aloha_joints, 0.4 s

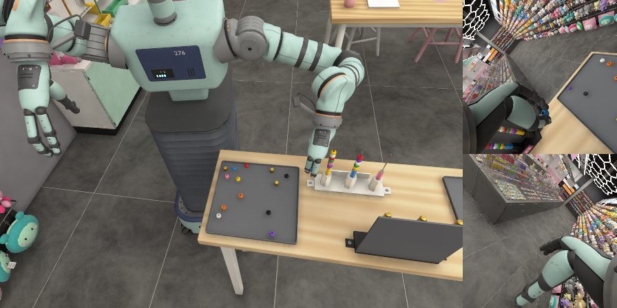R joints 138 56 -89 88 -112 99 -149, 527 -84 1251, 0 0 -100, 100 0 0, 81, tips 13 -10 103, 18 89 104, 3 90 105. L joints 10 72 19 122 102 -95 43, 436 385 983, 1 -1 -100, -97 25 -1, 9, tips 12 -28 105, 20 -49 106, 6 -51 105. Torso joints 215. Base. Camera 866 248 1592, -62 -9 -78, -3 100 -9
[0.172, 1.252, 0.325, 2.127, 1.783, -1.651, 0.748, 0.11, 0.012, -0.028, 0.105, 0.020, -0.049, 0.106, 0.006, -0.051, 0.105, 2.414, 0.981, -1.559, 1.538, -1.950, 1.722, -2.597, 1.00, 0.013, -0.010, 0.103, 0.018, 0.089, 0.104, 0.003, 0.090, 0.105, 0.215, 0.000, 0.000, 0.000]

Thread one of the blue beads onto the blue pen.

[-0.022, 1.303, 0.559, 2.124, 1.768, -1.736, 0.979, 0.00, 0.012, -0.031, 0.104, 0.020, -0.047, 0.105, 0.006, -0.050, 0.105, 2.410, 0.980, -1.559, 1.540, -1.951, 1.719, -2.595, 1.00, 0.013, -0.010, 0.103, 0.018, 0.089, 0.104, 0.003, 0.090, 0.105, 0.216, 0.000, 0.000, 0.000]
